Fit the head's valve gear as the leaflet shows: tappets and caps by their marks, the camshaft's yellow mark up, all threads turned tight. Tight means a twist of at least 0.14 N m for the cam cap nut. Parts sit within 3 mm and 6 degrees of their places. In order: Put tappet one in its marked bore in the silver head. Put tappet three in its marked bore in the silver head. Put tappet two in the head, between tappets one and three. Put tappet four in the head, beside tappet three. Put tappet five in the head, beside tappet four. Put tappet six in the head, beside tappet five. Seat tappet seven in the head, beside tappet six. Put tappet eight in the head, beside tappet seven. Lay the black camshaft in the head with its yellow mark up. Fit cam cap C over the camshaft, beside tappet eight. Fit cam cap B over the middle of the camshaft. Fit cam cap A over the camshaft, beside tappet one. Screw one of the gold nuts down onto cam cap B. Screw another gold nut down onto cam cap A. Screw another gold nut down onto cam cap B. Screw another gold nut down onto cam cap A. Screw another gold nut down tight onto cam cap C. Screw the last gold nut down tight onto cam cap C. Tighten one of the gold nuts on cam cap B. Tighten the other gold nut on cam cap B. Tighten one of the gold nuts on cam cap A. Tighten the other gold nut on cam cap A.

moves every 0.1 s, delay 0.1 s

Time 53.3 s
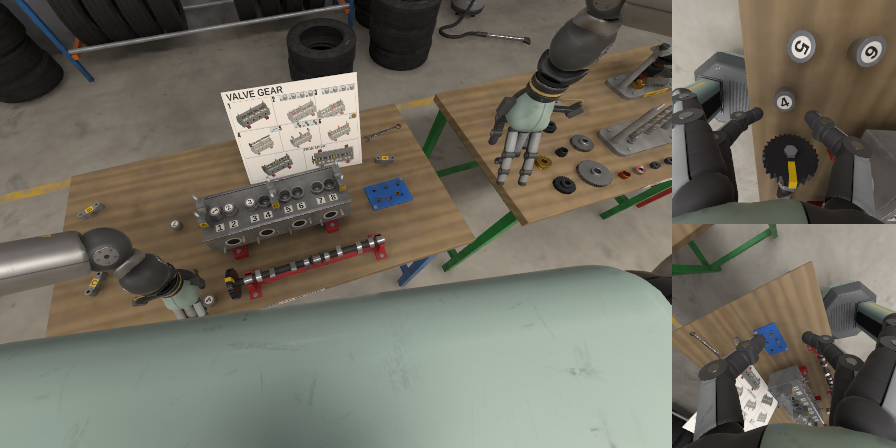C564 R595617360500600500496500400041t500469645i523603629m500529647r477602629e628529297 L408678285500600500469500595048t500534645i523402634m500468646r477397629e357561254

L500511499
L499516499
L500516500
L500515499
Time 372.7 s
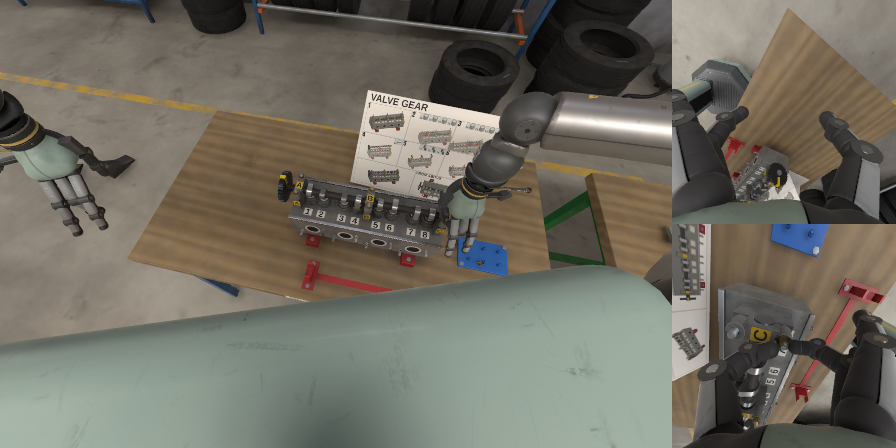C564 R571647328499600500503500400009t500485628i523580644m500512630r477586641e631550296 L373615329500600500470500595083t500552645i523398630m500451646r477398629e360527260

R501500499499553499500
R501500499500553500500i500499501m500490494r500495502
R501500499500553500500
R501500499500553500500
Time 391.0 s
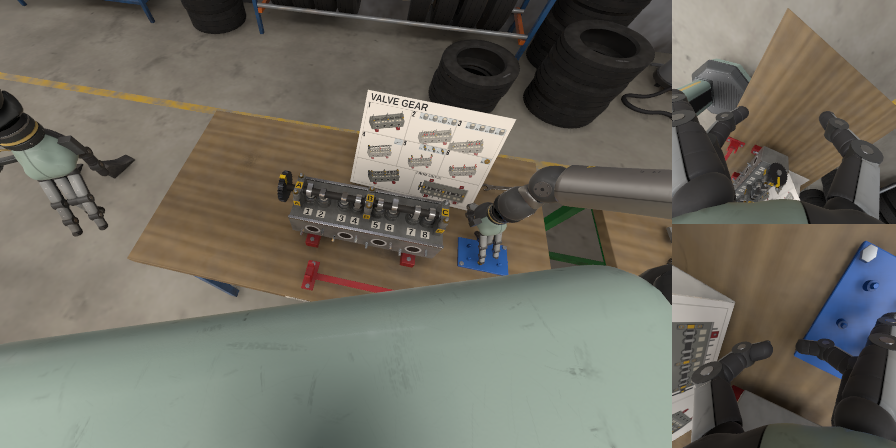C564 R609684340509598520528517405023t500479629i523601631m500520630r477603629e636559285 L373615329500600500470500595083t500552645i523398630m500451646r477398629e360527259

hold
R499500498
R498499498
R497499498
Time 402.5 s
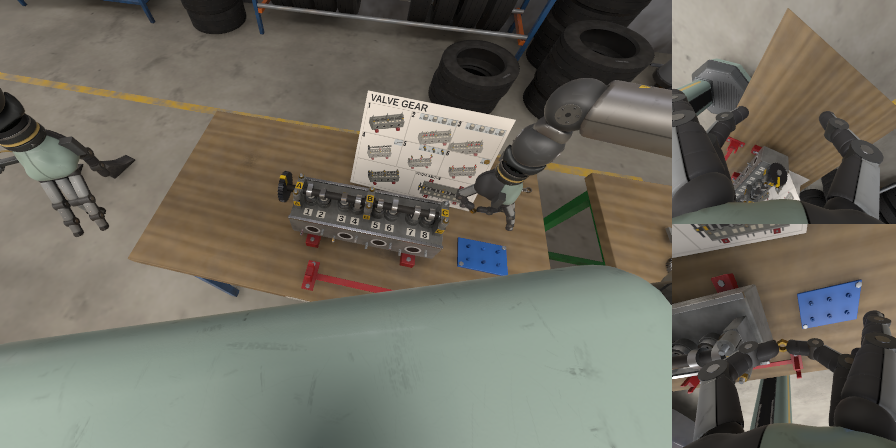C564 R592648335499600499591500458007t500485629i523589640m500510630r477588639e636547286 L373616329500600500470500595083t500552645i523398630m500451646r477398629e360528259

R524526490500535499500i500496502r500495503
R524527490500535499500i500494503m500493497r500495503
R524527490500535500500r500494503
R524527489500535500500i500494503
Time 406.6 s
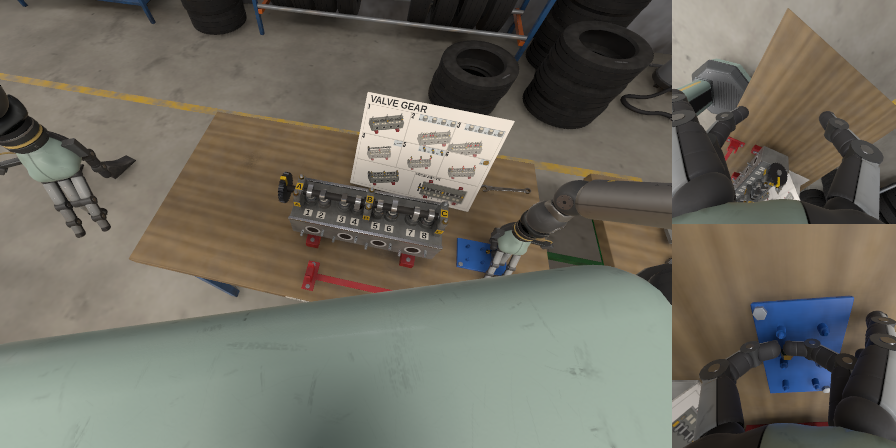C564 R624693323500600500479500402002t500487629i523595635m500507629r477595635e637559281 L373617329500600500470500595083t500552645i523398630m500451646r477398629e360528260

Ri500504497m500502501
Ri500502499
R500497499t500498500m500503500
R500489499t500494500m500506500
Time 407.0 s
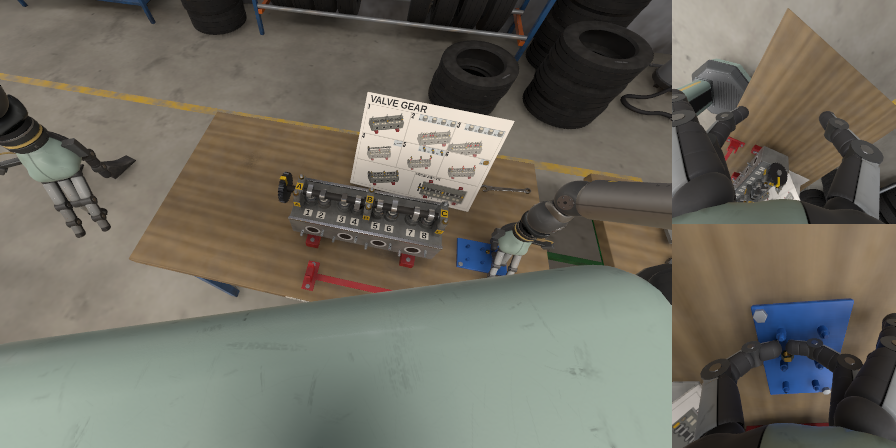C564 R625692323500600500479500402004t500488629i523603629m500510631r477602629e638559281 L373617329500600500470500595083t500552645i523398630m500451646r477398629e360528260

R500482501t500491500m500509500
R501478504m500508500
R503479509502500498500
R505485520504500495500
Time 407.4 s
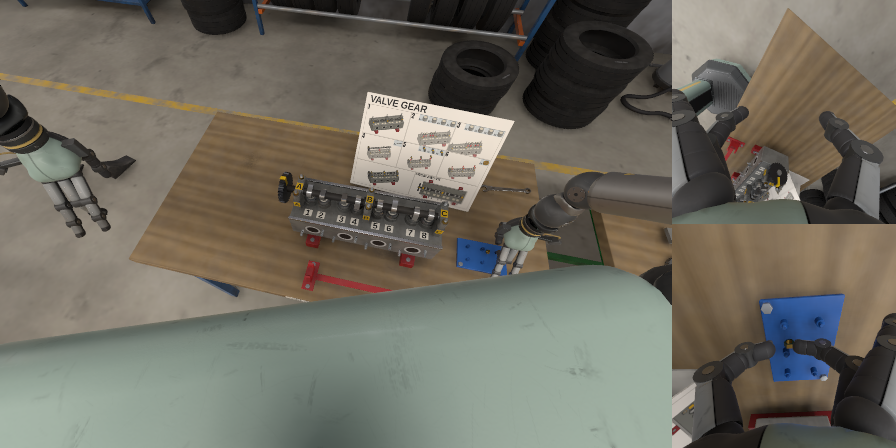C564 R625685325500600500479500402019t500481629i523603629m500518630r477602629e639557278 L373617329500600500470500595083t500552645i523398630m500451646r477398629e360528260

R508492529505500493500
R509494534506501492500
R509495533506501492500
R508495528506500493500
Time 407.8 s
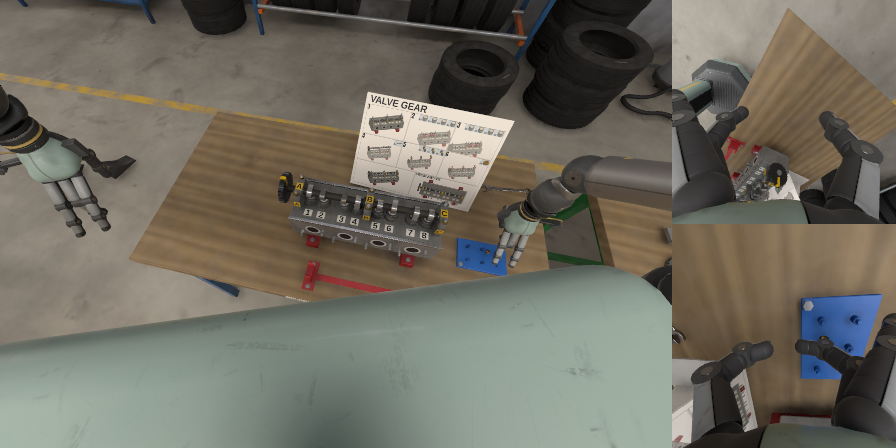C564 R629681337510599508479510403022t500479628i523602629m500519630r477602629e638556281 L373617329500600500470500595083t500552645i523398630m500451646r477398629e360528260

R506496521505500495500
R505500514504500497500
R502505508502500498500
R501509504
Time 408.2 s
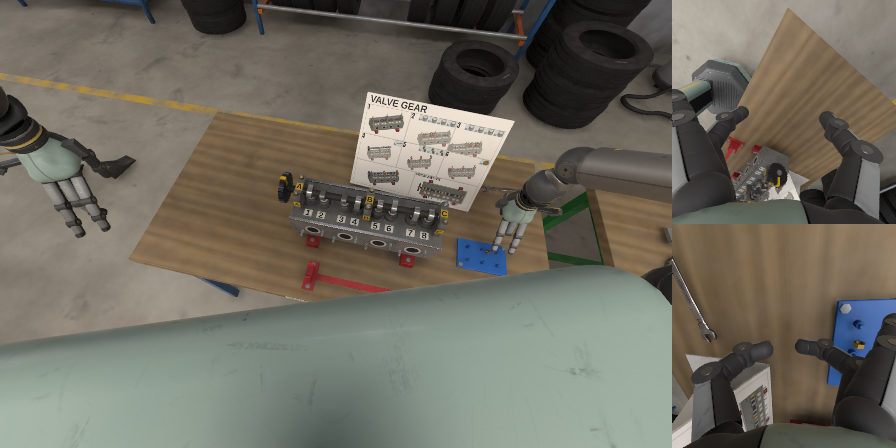C564 R631681346517598514480517404022t500479629i523602629m500519630r477602629e636557285 L373617329500600500470500595083t500552645i523398630m500451646r477398629e360528260

R500510501
R500509499
R500506498
hold
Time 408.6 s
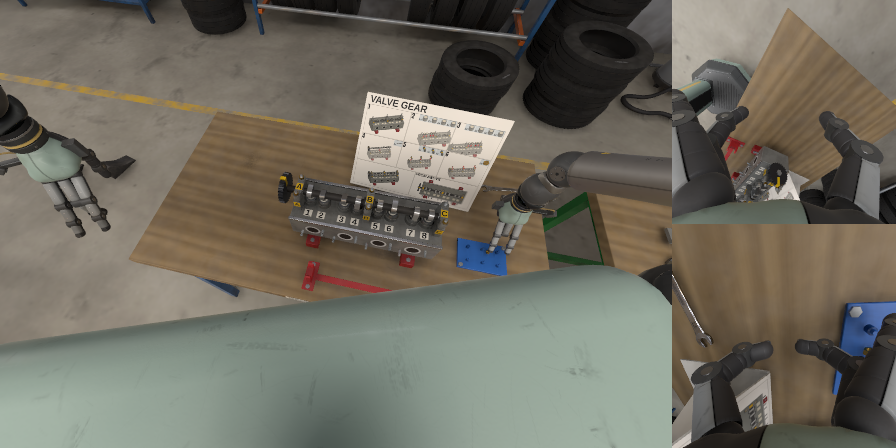C564 R632685347517598514480517404022t500479629i523602629m500519630r477602629e634560288 L373617329500600500470500595083t500552645i523398630m500451646r477398629e360528259

hold
Rr500499501
hold
R501500500
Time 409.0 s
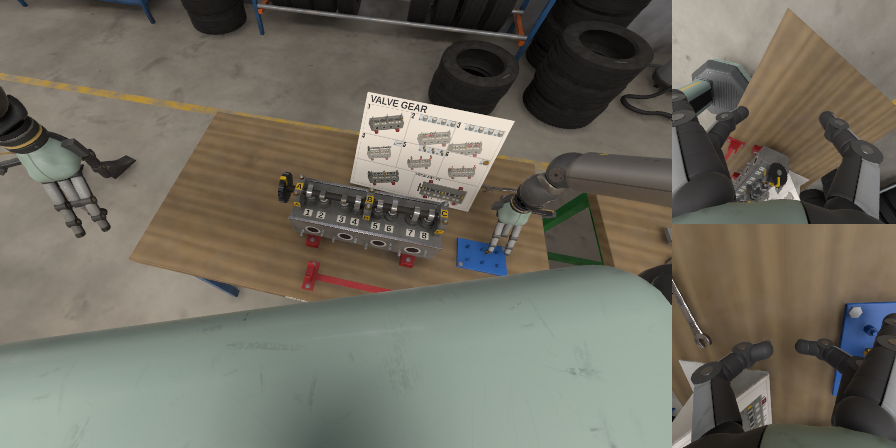C564 R632686347517598514480517404022t500479628i523602629m500519630r477602629e634560288 L373617329500600500470500595083t500552645i523398630m500451646r477398629e360528260

R502500500
R503500499r500500501
R504500498
R504500498
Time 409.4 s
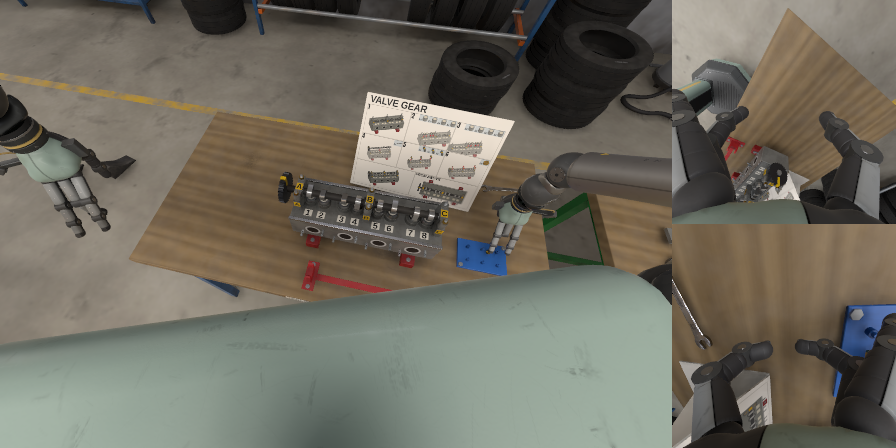C564 R633686347517598514480517404022t500479629i523602629m500519630r477604628e634560288 L373617329500600500470500595083t500552645i523398630m500451646r477398629e360528260

R504501498r500501499
R504501498r500501500
R504501498
R504499498
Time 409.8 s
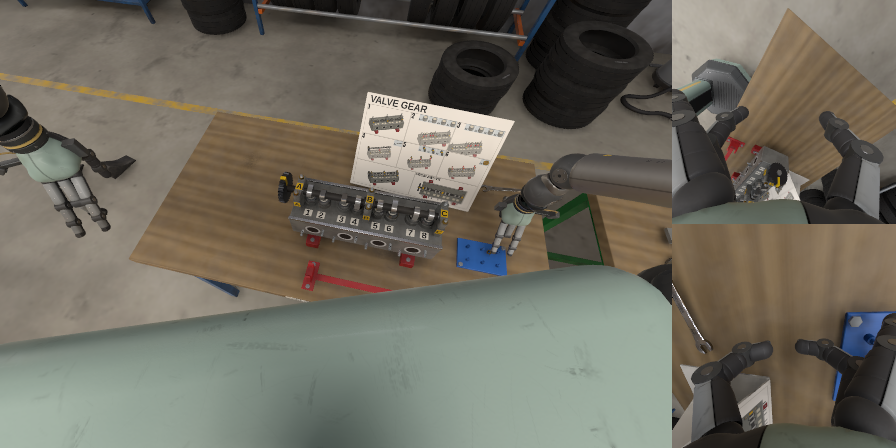C564 R634686347517598514480517404022t500479629i523602629m500519630r477604628e634560288 L373617329500600500470500595083t500552645i523398630m500451646r477398629e360528260

R502492498r500498502
R500486498r500499501
R498487495500501501500
R495492489499501502500
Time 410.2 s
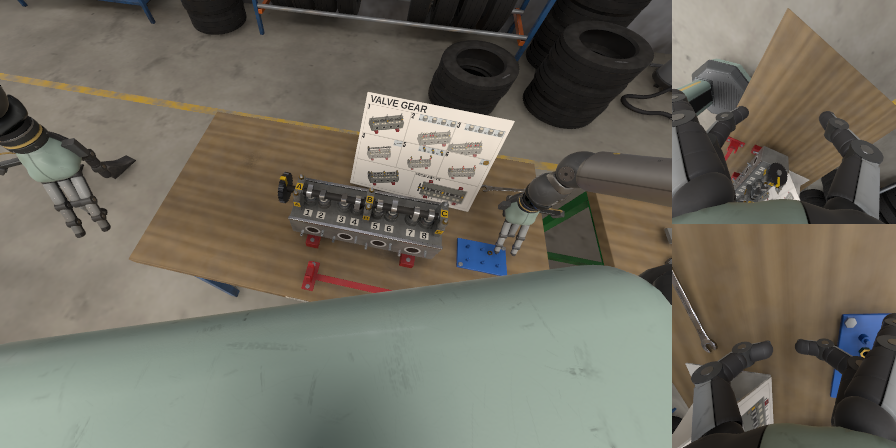C564 R635683346517598514480517404022t500479629i523602629m500519630r477602629e636559285 L373617329500600500470500595083t500552645i523398630m500451646r477398629e360528260

R490498481497500504500
R487502476496499505500
R486505473495499506500
R486505472495500506500
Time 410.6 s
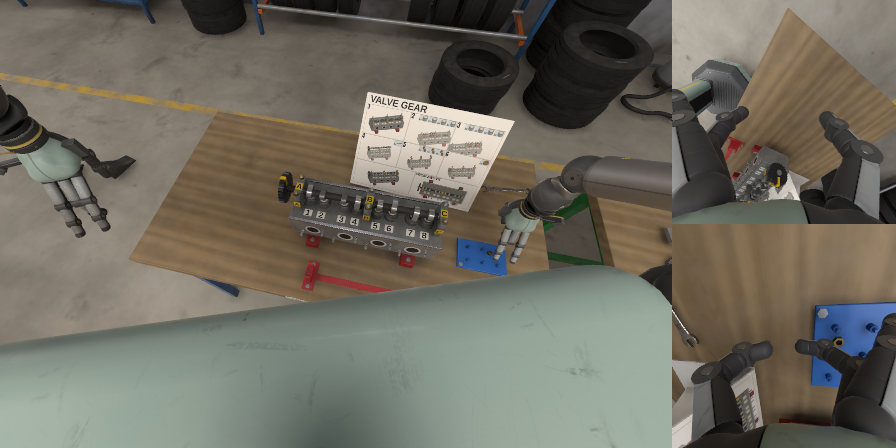C564 R630683338511599509479512403022t500479629i523602629m500519630r477602629e638557281 L373617329500600500470500595083t500552645i523398630m500451646r477398629e360528260

R485504472495500506500
R487504473495499505500
R489504477496499505500
R491503483497500504500
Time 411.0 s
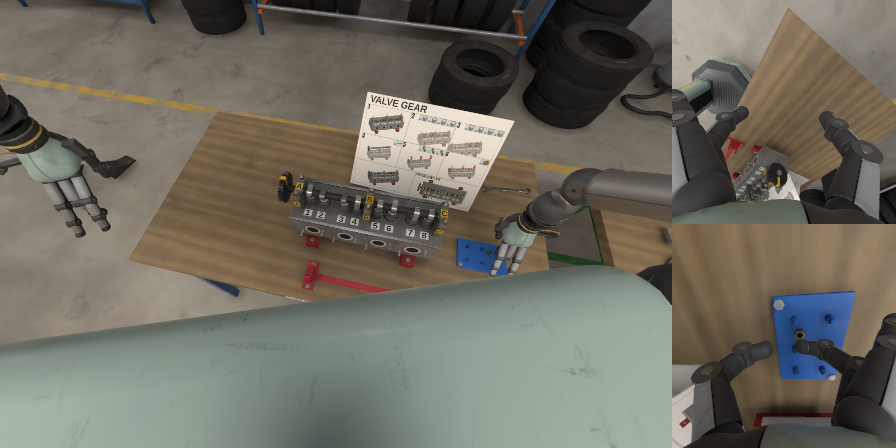C564 R624685326503600502479503402022t500479629i523602629m500519630r477602629e639557278 L373617329500600500470500595083t500552645i523398630m500451646r477398629e360528260

R495501490
hold
hold
R500499500500503500500
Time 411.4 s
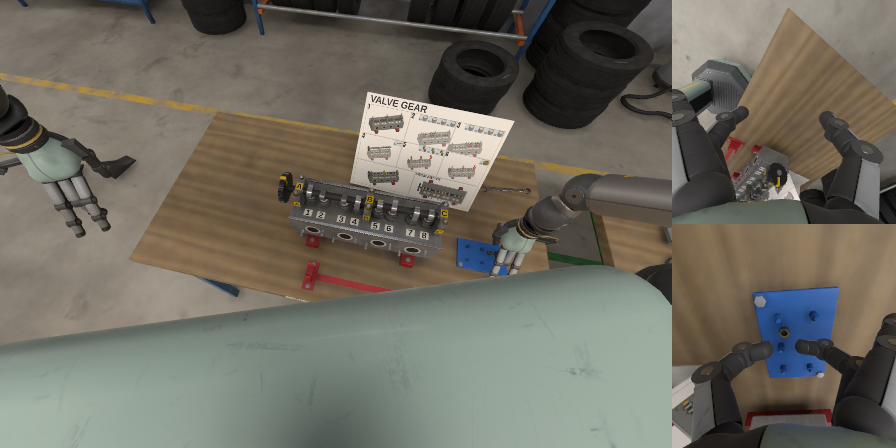C564 R623686323500600500479500402022t500479629i523602629m500519630r477602629e640557277 L373617329500600500470500595083t500552645i523398630m500451646r477398629e360528260

R499499500500507500500e499498504
R499500499500511500500
R499500499500512500500
R499502499500510500500
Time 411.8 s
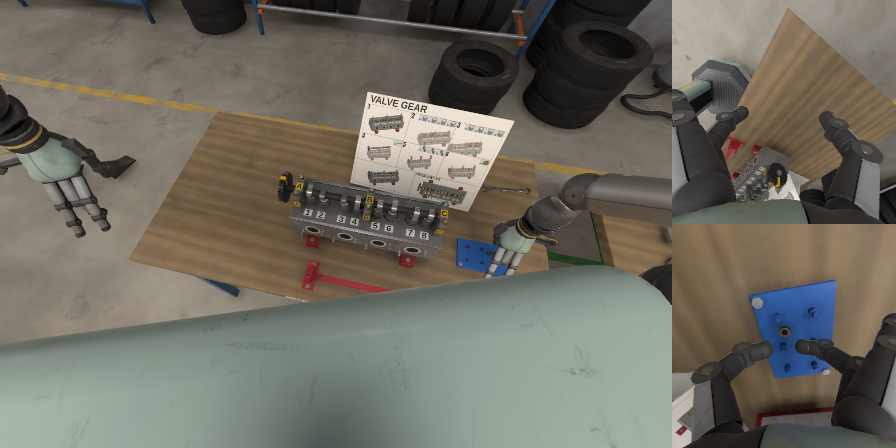C564 R622686323500600500467500406022t500479629i523602629m500519630r477602629e639557277 L373617329500600500470500595083t500552645i523398630m500451646r477398629e360528260

R499504499500507500500
R500508499
R500512499500501500500
R500513499
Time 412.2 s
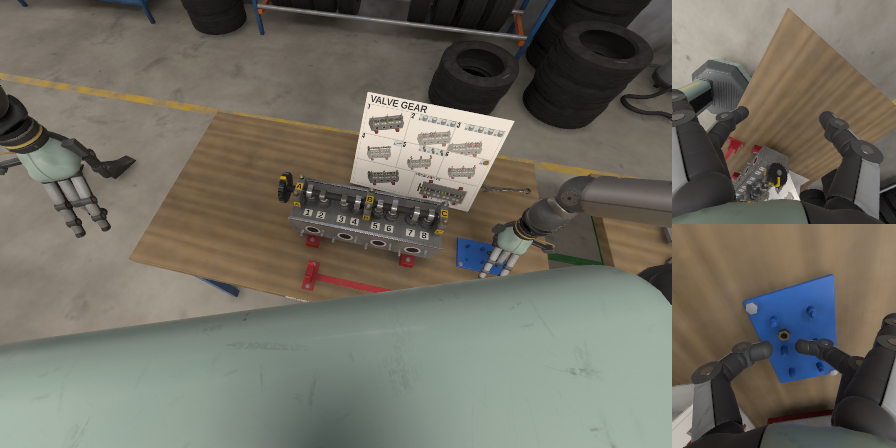C564 R622689323500600500459500409022t500479629i523602629m500519630r477602629e639558279 L373617329500600500470500595083t500552645i523398630m500451646r477398629e360528260

R500512499
R499507499
hold
hold
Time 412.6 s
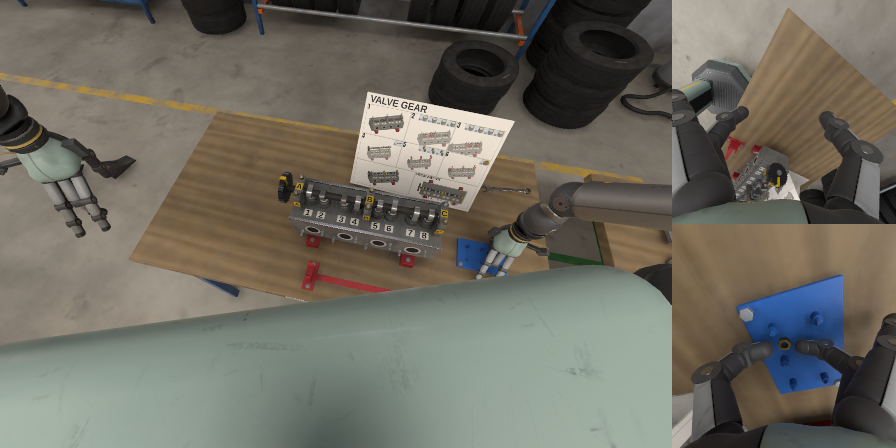C564 R622693323500600500459500409022t500479629i523602629m500519630r477602629e637560281 L373617329500600500470500595083t500552645i523398630m500451646r477398629e360528260

Rt500502500m500498500
Rt500505500m500495500
hold
Rm500495500
Rt500503500m500495500
Rt500503500m500495500
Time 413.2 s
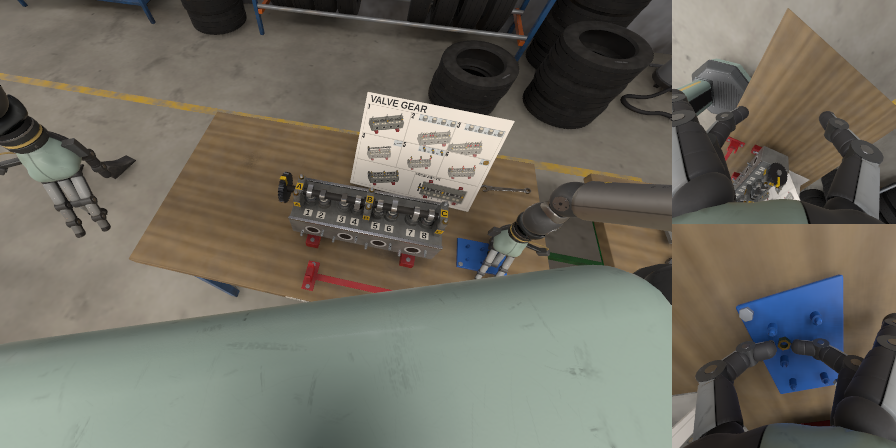C564 R622693323500600500459500409014t500483629i523602629m500515630r477602629e637560281 L373617329500600500470500595083t500552645i523398630m500451646r477398629e360528260

Rt500503500
Rt500499500m500499500
Rt500501499i500498502m500497498r500498502
Rt500502498i500494505m500495497r500494505
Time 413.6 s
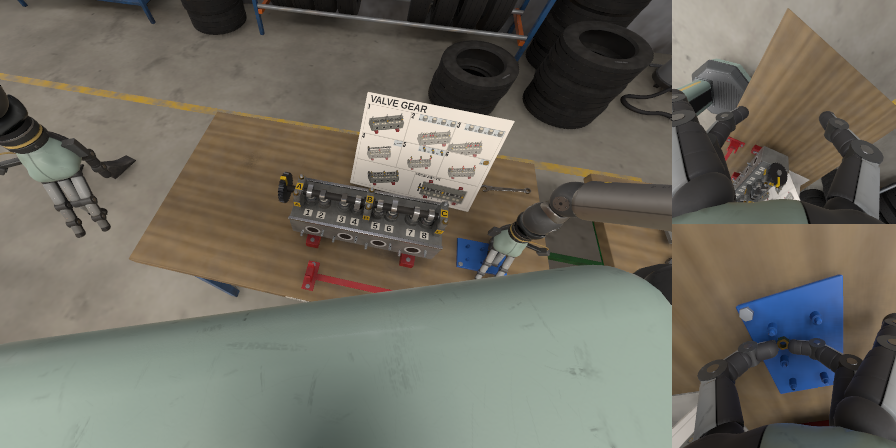C564 R622693323500600500459500409009t500485629i523602629m500512631r477602629e637560281 L373617329500600500470500595083t500552645i523398630m500451646r477398629e360528260

Rt500503498m500494497
Ri500494505m500495498r500494505
Rt500503499i500494505r500494505
Rt500502499i500494505m500496498r500493505
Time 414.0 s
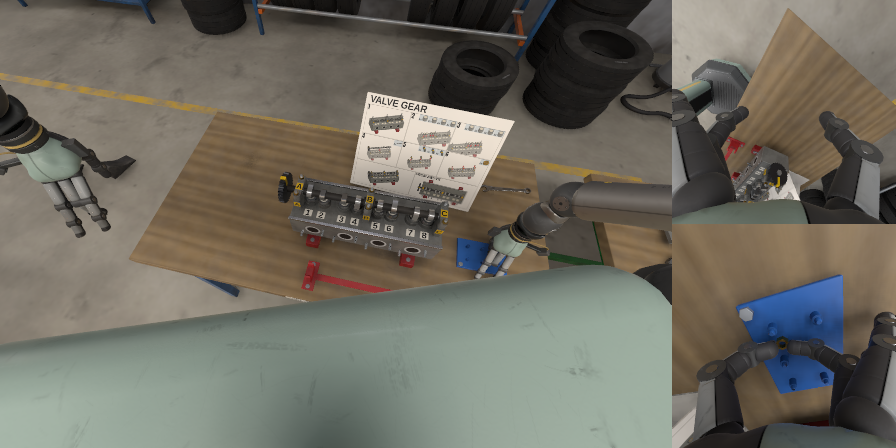C564 R622693323500600500459500409008t500485628i523596634m500511630r477596635e637560281 L373617329500600500470500595083t500552645i523398630m500451646r477398629e360528260

Rt500501500i500497502m500498499r500496503
Ri500501499r500500499
R500498499r500500499
R500496499i500501499
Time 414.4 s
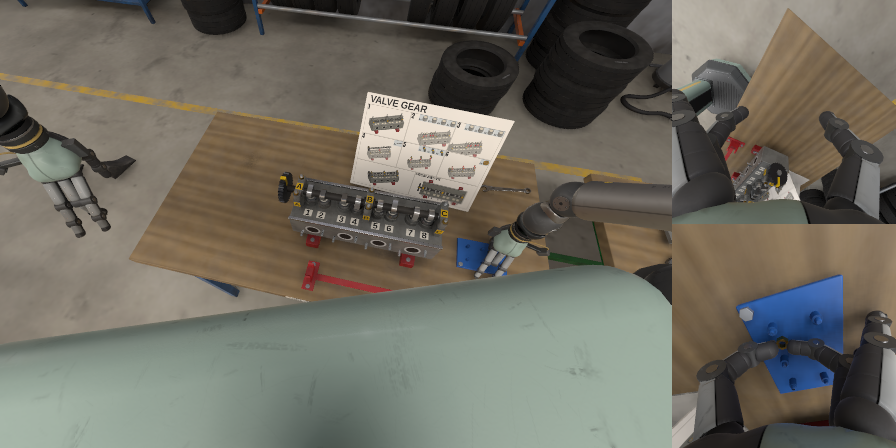C564 R622693323500600500459500409008t500485628i523592638m500511630r477591638e637560281 L373617329500600500470500595083t500552645i523398630m500451646r477398629e360528260

R500494499t500502499i500499501m500497499r500499501
R500491500i500498501
R499484500
R497476500i500501499
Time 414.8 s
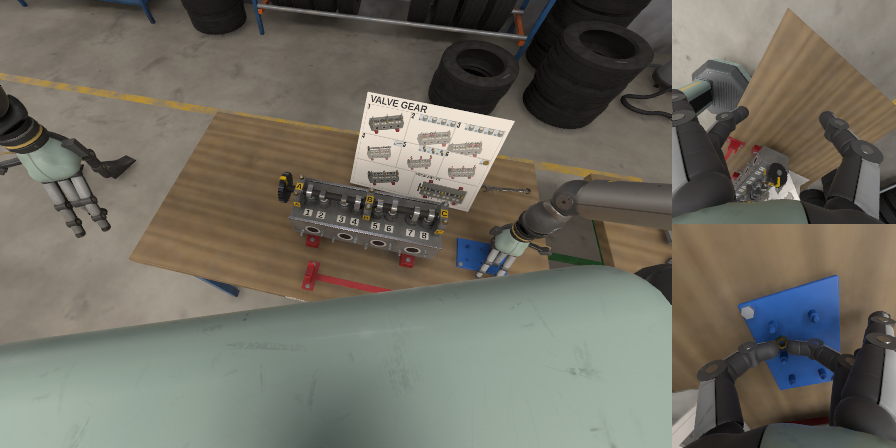C564 R622691323500600500459500409007t500485629i523593637m500510630r477591638e638559280 L373617329500600500470500595083t500552645i523398630m500451646r477398629e360528260

R493468502500498500500i500499501
R487464504501494500500
R486469504500482500500
R486478504500471500500t500503499i500500499m500497499
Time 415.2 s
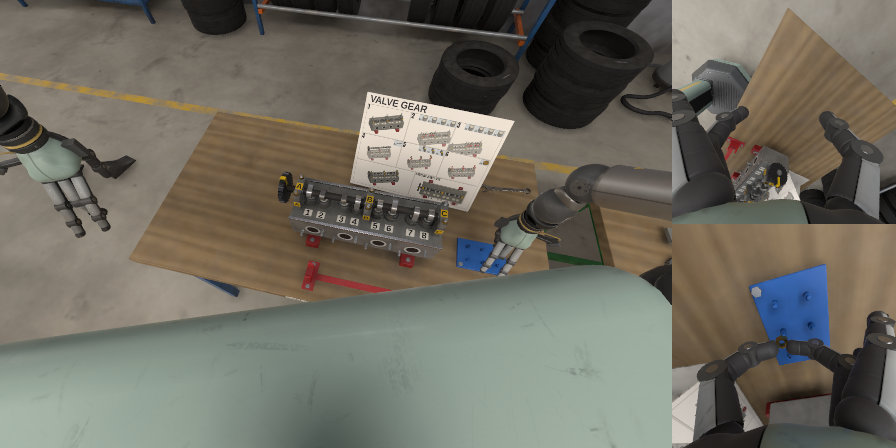C564 R619678324500600501463501407007t500485629i523592638m500510630r477591638e641555274 L373617329500600500470500595083t500552645i523398630m500451646r477398629e360528260

R483481506500466500500i500501499m500496499r500498501
R481479507500465500500i500499501m500496498r500497502
R478476508500465500500t500503498i500494504m500495497r500496503
R477476507500465500500t500504498i500494504m500494496r500494503
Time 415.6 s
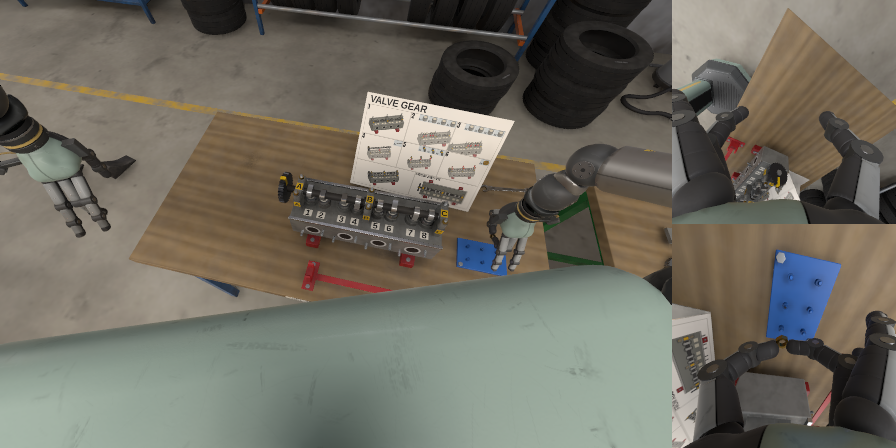C564 R612669327500600500510500400007t500485629i523592637m500510631r477589639e641553274 L373617329500600500470500595083t500552645i523398630m500451646r477398629e360528260

R476475508500465500500i500497502m500494497e497495513
R475474508500465500500i500497501e495495515
R475473509500465500500i500497501r500495502e495494516
R476475508500465500500
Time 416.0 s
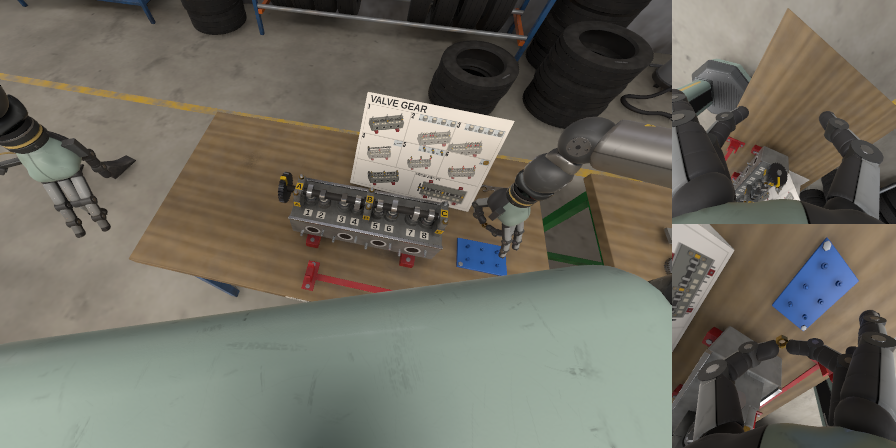C564 R601658331500600501559500419007t500485629i523587641m500510631r477583642e639551278 L373617329500600500470500595083t500552645i523398630m500451646r477398629e360528260

R478477507500465500500i500495502r500496502
R478479506500465500500i500494503
R477478508500466500500
R474477509500466500500
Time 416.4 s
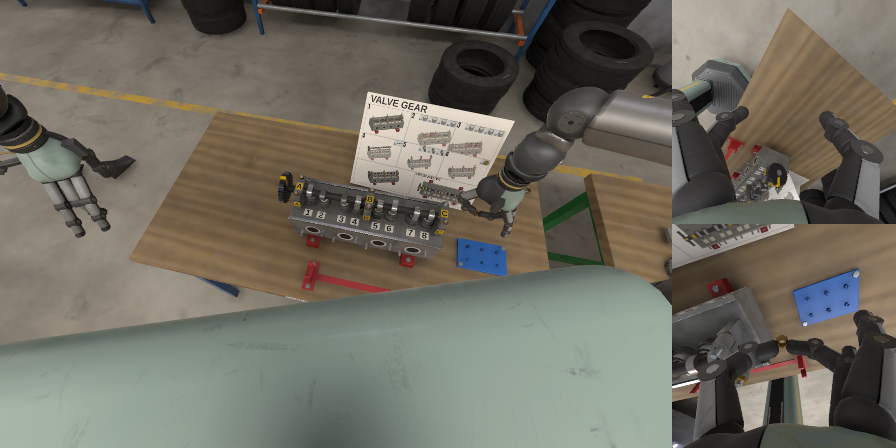C564 R591648334500600501592500461007t500485629i523581643m500510631r477579644e637549284 L373617329500600500470500595083t500552645i523398630m500451646r477398629e360528260

R475479508500466500500
R477483507500466500500e489490520
R478487507500467500500e488485521
R481492507500471500500e486487521
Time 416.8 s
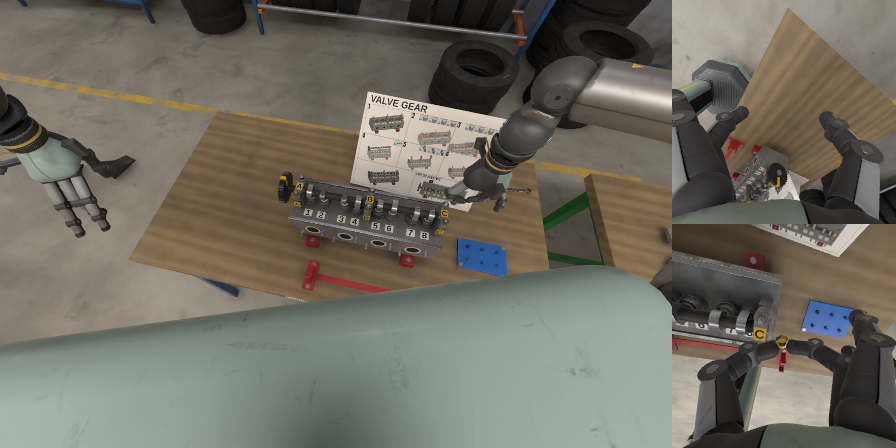C564 R580639338500600500599500512007t500485629i523578645m500510631r477578645e633546293 L373616329500600500470500595083t500552645i523398630m500451646r477398629e360528259

R486502504499481500500
R492510502500491501500
R497508500
R500502499t500502499i500504498m500496498r500503499
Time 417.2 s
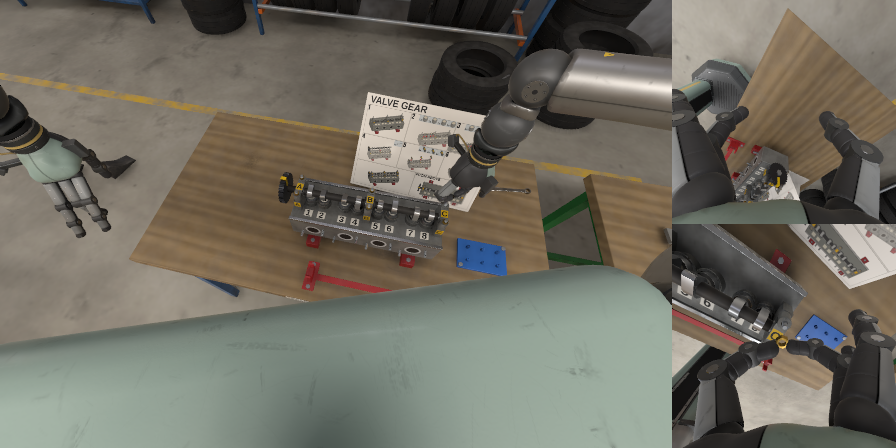C564 R574640341500600500591500541007t500485629i523578645m500510631r477578645e629544299 L373617329500600500470500595083t500552645i523398630m500451646r477398629e361528259

R501499498500500500500i500507496r500507497
Ri500509495r500508496
Ri500508496r500507496
R500502500i500506497r500506497
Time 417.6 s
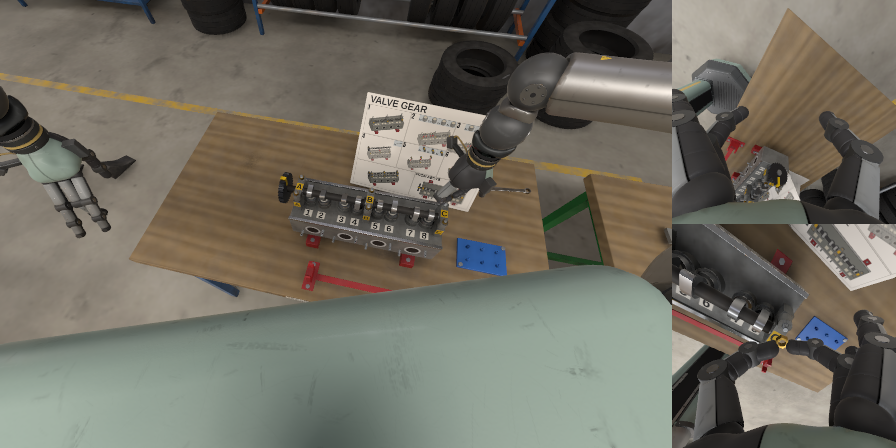C564 R573640341500600500591500542007t500485629i523584642m500510631r477584642e628544299 L373617329500600500470500595083t500552645i523398630m500451646r477398629e360528260

R501504500
R502505500
R502504500i500501499r500503497
R501504499r500505496
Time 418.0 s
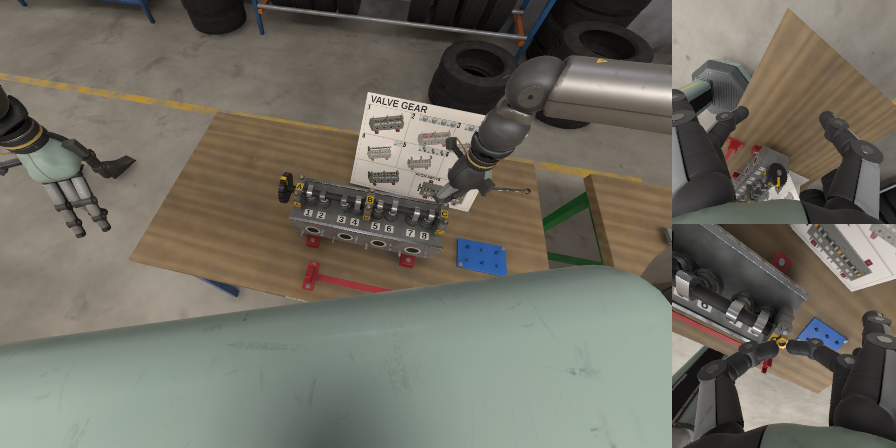C564 R574642341500600500591500542007t500485629i523589639m500510631r477590639e628544300 L373617329500600500470500595083t500552645i523398630m500451646r477398629e360528259

R501504499i500501499r500504497
R501505500500500499500r500499500
R501505500
R501505499
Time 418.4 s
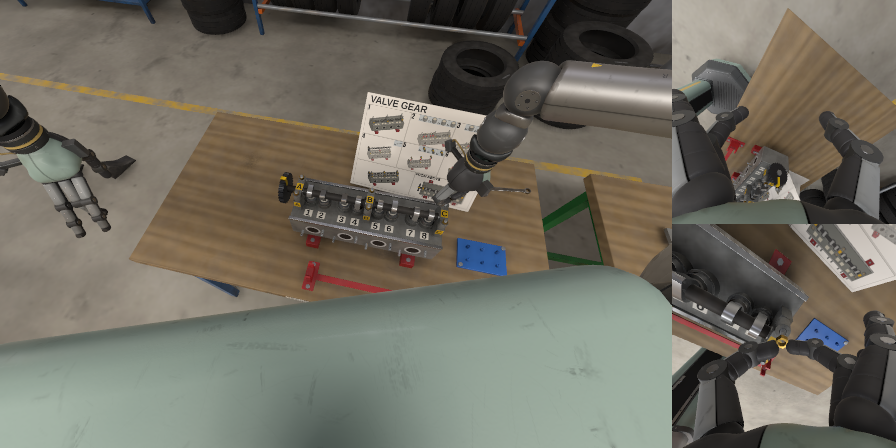C564 R574644341500600500591500542007t500485629i523590638m500510631r477594636e628545300 L373617329500600500470500595083t500552645i523398630m500451646r477398629e360528260

R501504499
R501504499
R501505498
R500505498
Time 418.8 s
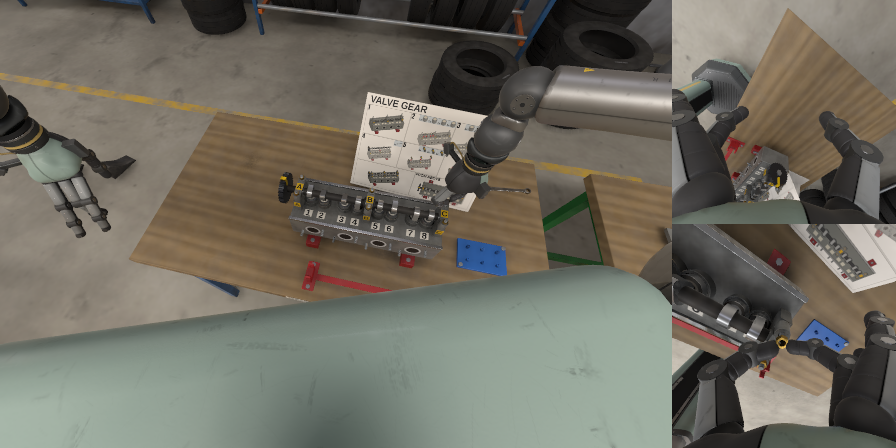C564 R574646341501600500591500542007t500485629i523590638m500510631r477591638e627546301 L373617329500600500470500595083t500552645i523398630m500451646r477398629e360528259

R500504499
hold
R500501499
Rt500503499i500499501r500499501
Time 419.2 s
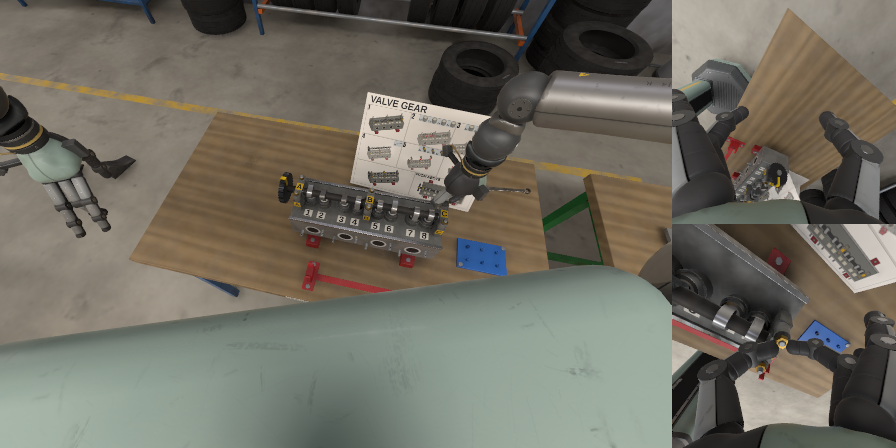C564 R574648341501600500591499542007t500485629i523590638m500510630r477591638e627547301 L373617329500600500470500595083t500552645i523398630m500451646r477398629e360528260

Ri500497502m500495498r500497502
R500501499500501500500t500504498i500495503m500494497r500496503
R499501499500508500500i500494504m500493497r500494504
R498500499500517500500i500493504r500493504
R498500499500533500500i500494503r500493504
